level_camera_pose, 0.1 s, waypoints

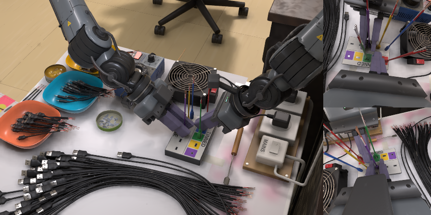R 42 740 685, 73 61 -30, -38 0 -92, 16. L 83 742 698, -61 75 26, 39 0 92, 0. Base. Camera 780, -1 70 71, 100 2 0
R511685421573561470462500408016 L521686425439575526539500592000 B500500500

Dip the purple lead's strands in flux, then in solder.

R510685422573562470462500408002 L521688425440576525539500592000
